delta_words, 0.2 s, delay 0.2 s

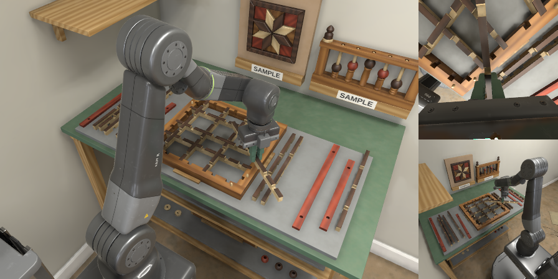R 134 742 698, 1 100 -1, 94 -1 33, 11. Base. Camera 1661, -1 69 72, 100 1 0

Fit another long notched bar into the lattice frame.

R left 112 down 1 away 27 tipnear 1 ccw 25 close 11 B500500500
